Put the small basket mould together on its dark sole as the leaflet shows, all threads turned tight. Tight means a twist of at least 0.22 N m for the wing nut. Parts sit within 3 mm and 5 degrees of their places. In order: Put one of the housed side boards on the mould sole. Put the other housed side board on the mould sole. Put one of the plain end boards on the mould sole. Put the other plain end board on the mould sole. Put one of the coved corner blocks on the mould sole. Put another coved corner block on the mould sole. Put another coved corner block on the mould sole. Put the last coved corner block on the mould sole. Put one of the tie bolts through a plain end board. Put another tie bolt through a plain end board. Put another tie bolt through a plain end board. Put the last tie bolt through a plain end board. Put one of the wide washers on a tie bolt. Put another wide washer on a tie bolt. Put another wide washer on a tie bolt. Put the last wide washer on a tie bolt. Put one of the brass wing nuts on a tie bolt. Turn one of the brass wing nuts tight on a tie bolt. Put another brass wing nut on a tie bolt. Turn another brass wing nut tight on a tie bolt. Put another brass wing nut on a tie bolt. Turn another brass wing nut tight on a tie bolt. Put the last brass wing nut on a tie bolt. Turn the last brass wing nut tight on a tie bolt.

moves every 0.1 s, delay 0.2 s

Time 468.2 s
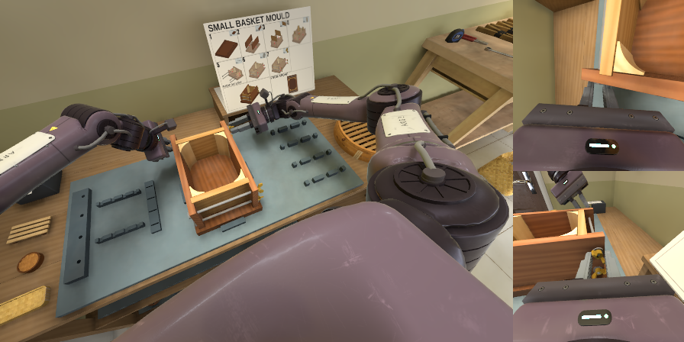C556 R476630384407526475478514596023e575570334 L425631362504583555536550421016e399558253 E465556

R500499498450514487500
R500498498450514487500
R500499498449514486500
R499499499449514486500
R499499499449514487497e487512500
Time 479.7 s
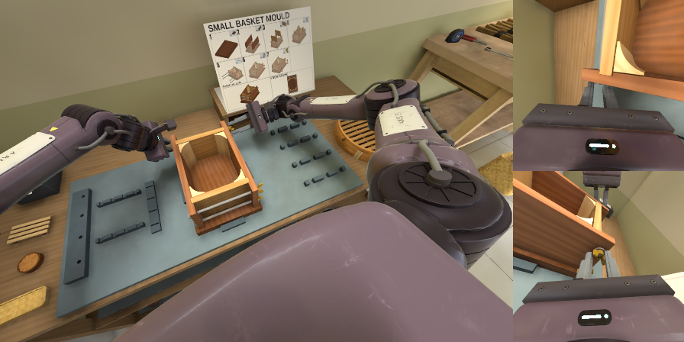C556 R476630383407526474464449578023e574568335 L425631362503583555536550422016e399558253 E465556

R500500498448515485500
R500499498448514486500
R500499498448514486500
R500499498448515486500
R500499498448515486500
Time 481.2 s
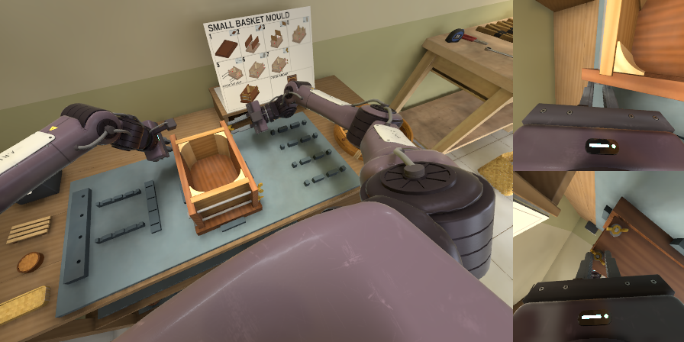C556 R476630384407526474535548420023e568581333 L425630362503583555536550422016e399558253 E465556

hold
hold
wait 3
R499498497
hold
hold
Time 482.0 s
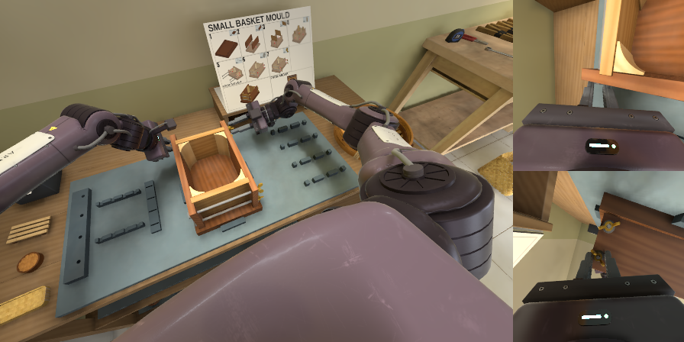C556 R476630384407526474534540415023e568582332 L425630362504583555536550422016e399558253 E465556

hold
R500498497522494505523
R500498497543488511500
R500498498550486514500
R500498498551486514500
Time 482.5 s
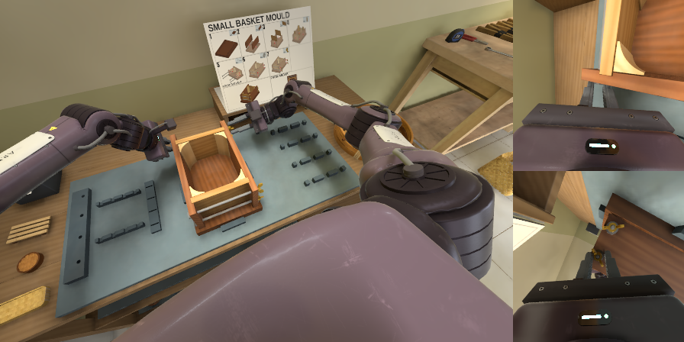C556 R476629383407526474537567435029e570580332 L425630362503583555536550422016e399558253 E465556

R500498498551486513500
R501498498551487513500
R500499498551487514500
R500499498550486514500
R500499498550486513500
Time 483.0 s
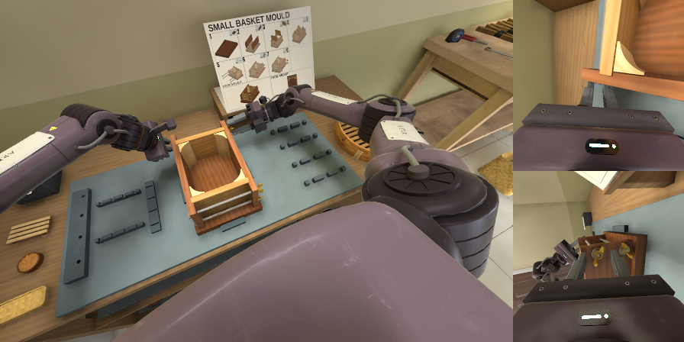C556 R476629383407526475518594529046e574575332 L425630362503583555536550422016e399558253 E465556

R500498499551486513500
R500498498551486513500
R500499498551486513500
R500500498550486513500
R500499499550486514500
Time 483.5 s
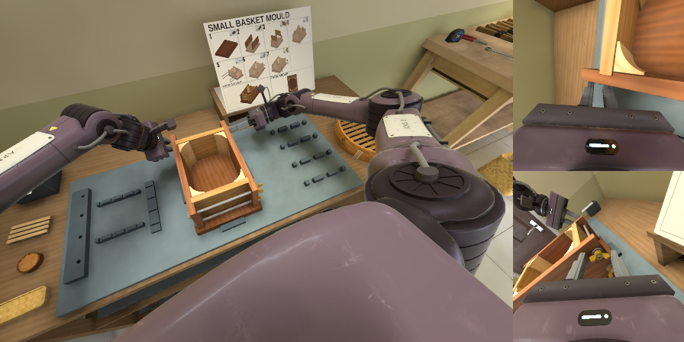C556 R476629383407526475483529594046e575571333 L425630362503583555536550422016e399558253 E465556

R500499499551486514500
R500499498547487512477
R499499498529492507500
R499499498510497503500
hold
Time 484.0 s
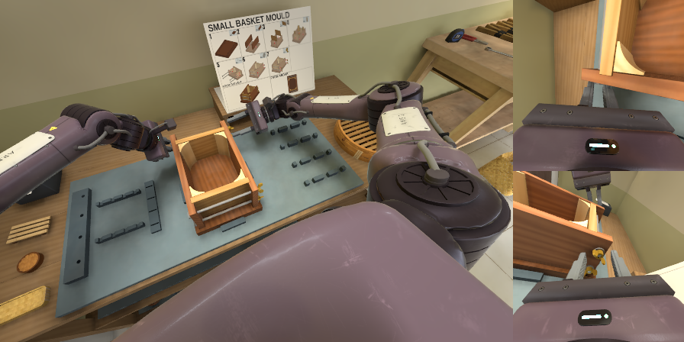C556 R476629383407526475464447577046e575568335 L425630362503583555536550422016e399558253 E465556

hold
R500498499
R500498499496501499500
R500499499479506494500
R500500498460512489500
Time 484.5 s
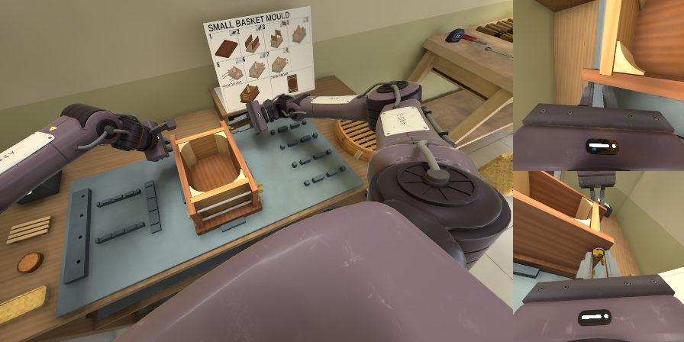C556 R476629383407526474464448577023e574568335 L425630362503583555536550422016e399558253 E465556

R500500498451514487500
R500500498449514487500
R500500498449514486500
R500499498449514486500
R500499498449514487500
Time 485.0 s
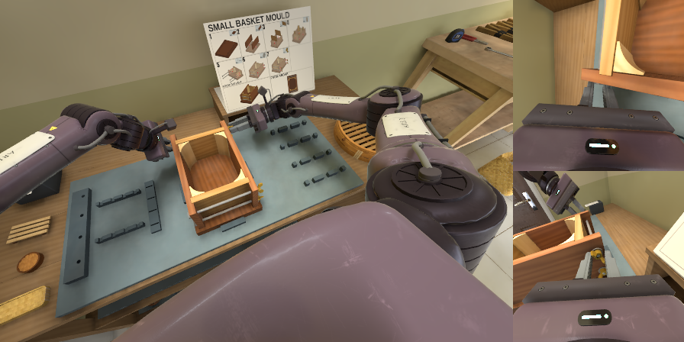C556 R476629383407526475485535592023e575571333 L425630362504583555536550421016e399558253 E465556

R500499498449514487500
R499499498450514486500
R499499499450514486500
R500499499449514487500
R500499498449514487500
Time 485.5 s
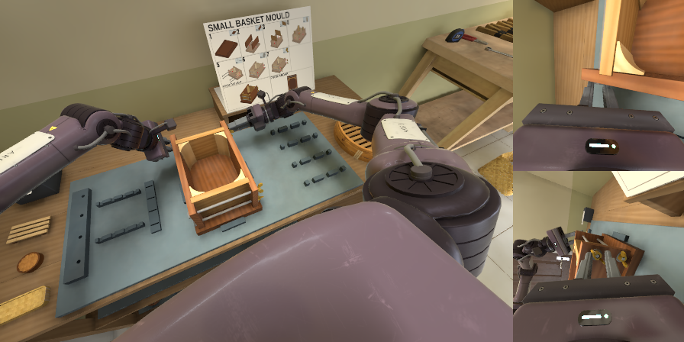C556 R476630383407526475521595523023e574575333 L425630362503583555536550421016e399558253 E465556

R499499498450514487500
R499499498450514486500
R499499498450514486500
R500499498457512489500e484508502
R500499497493502498500
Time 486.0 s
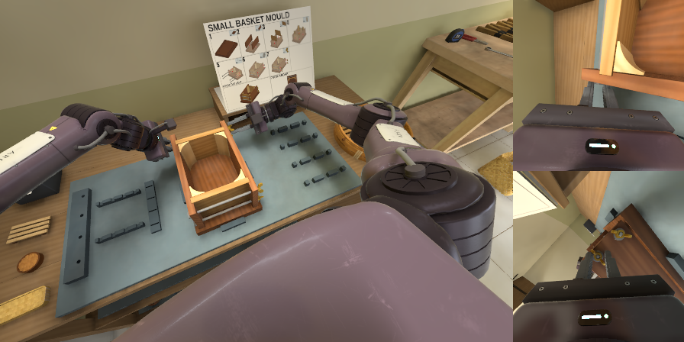C556 R476630384407526475536563431023e570580332 L425630362503583555536550422016e399558253 E465556

R499499497532491508523
R500497498550486513500
R500496498553485514500
R501498497552486514500
R500498497552486514500
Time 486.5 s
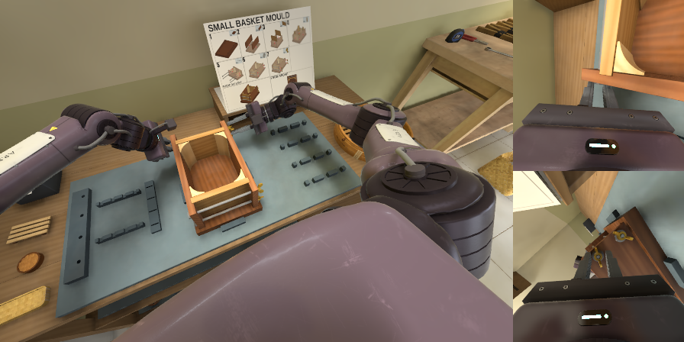C556 R476630384407526474533590472041e571578332 L425631362503583555536550422016e399558253 E465556

R500499498553486514500
R500498499553485514500
R500499498552485513500
R500498498552486514500
R500499498552486514500
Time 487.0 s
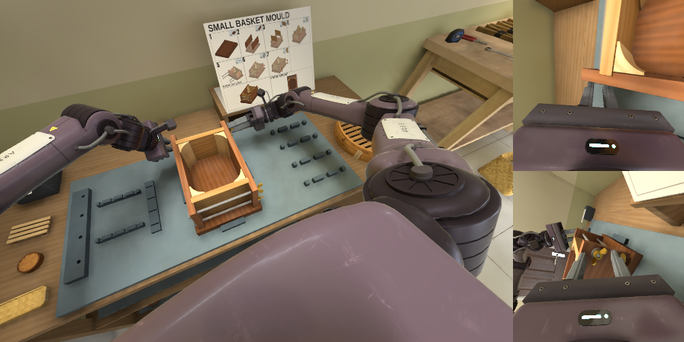C556 R476629383407526474502574568046e575573333 L425631362503583555536550422016e399558253 E465556

R499499498552486514500
R499499498552486514500
R500499498553485513500
R500499499553485513500
R500499499548487513476
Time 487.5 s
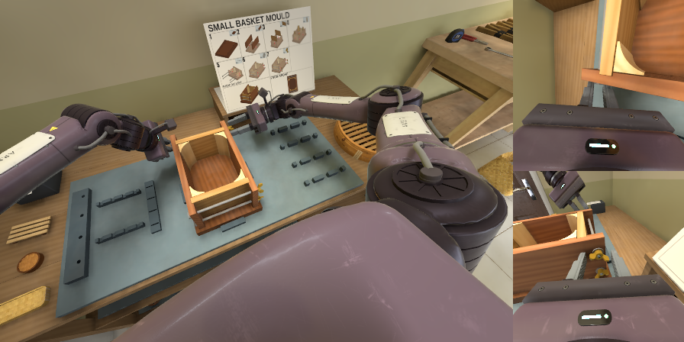C556 R476629383407526475469481593046e575569334 L425631362503583555536550422016e399558253 E465556

R500499498530492508500
R500498498511497503500
hold
hold
hold
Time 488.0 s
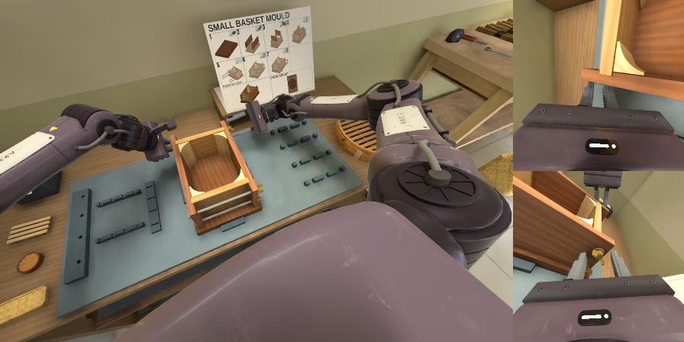C556 R476629383407526475464437569030e574568335 L425631362503583555536550422016e399558253 E465556

R500499499496501499500
R500500499477506494500
R499500499458512489500
R499500498449514487500
R500499498448514486500
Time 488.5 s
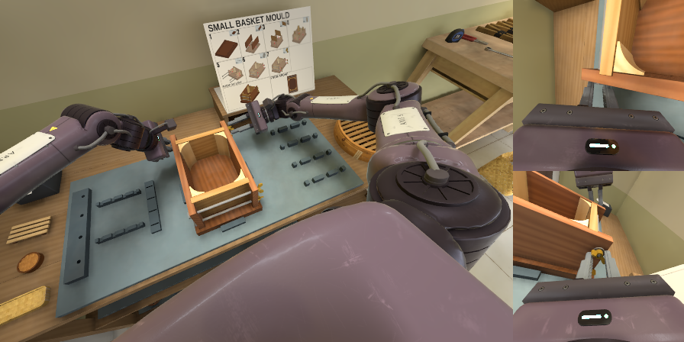C556 R476630384407526475467467588022e575569334 L425631362503583555536550422016e399558253 E465556

R500499498448514486500
R500499498448515486500
R500499498447515486500
R500499498447515486500
R500499498448514486500
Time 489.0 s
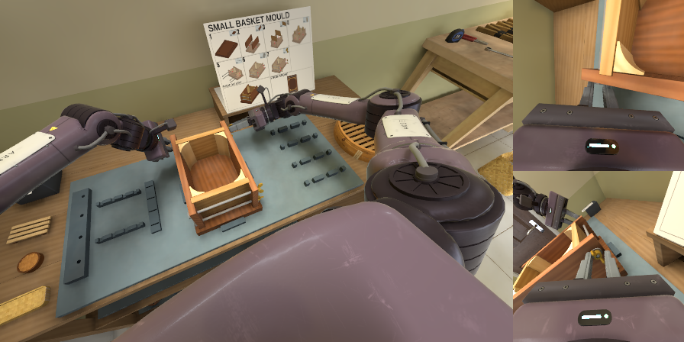C556 R476630383407526475497564577022e575573333 L425631362504583555536550421016e399558253 E465556

R500499498448514486497
R499499498448515486490
R499499498448515486490
R499499498448515486504
R499501498448514486500
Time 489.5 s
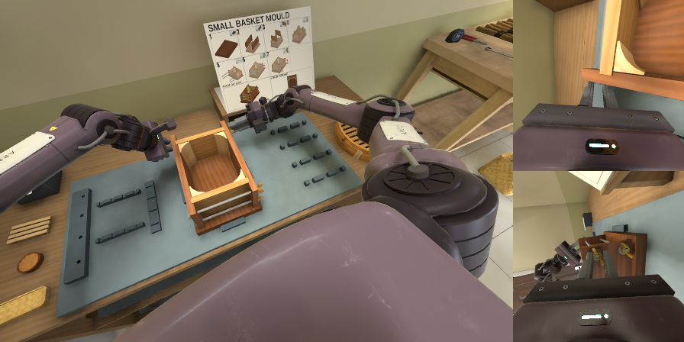C556 R476629384407526475530594486015e573577332 L425631362503583555536550421016e399558253 E465556

R499500498448514487500
R499499497451514487500
R499499497470509492500
R499499497490503497500
hold
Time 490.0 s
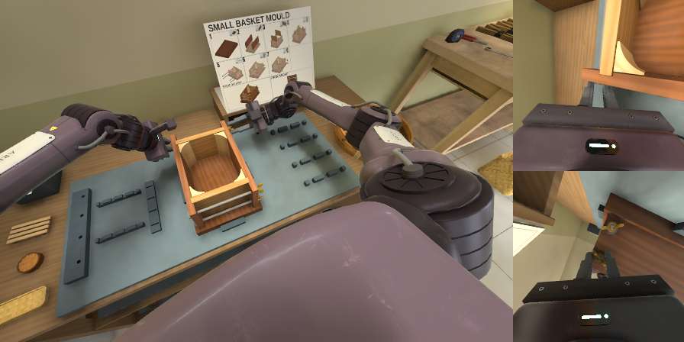C556 R476630384407526475534541415022e569582332 L425631362503583555536550421016e399558253 E465556

hold
hold
hold
R500498498522493506524
R500498498543487511500
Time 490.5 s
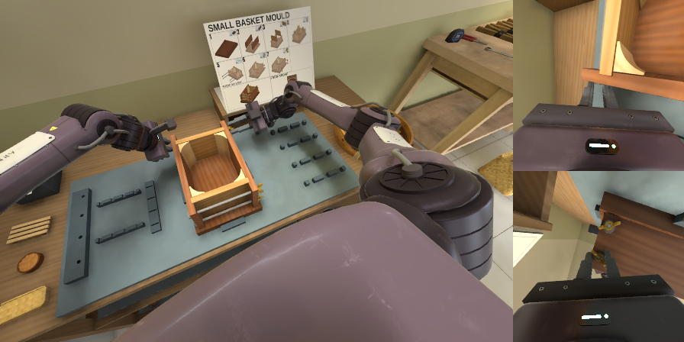C556 R476630384407526475534539415022e569582332 L425631362503583555536550421016e399558253 E465556

R501497498550486513500
R501498497550486514500
R501498498551486514500
R501498498551487514500
R500498498550487514500
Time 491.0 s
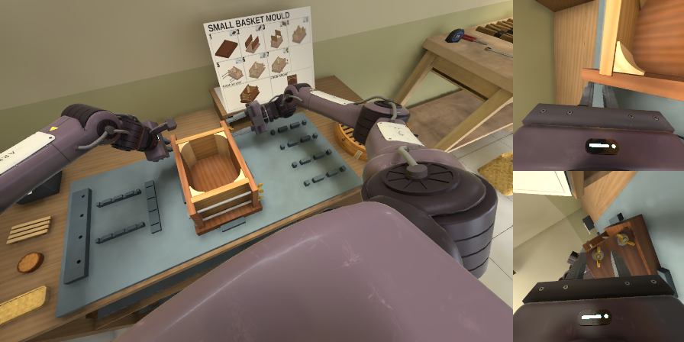C556 R476630383407526474530595489046e572577333 L425631362503583555536550422016e399558253 E465556

R500499498551486513500
R500499498551486513500
R500499499550486513500
R500499498550486513500
R499498498550486514500
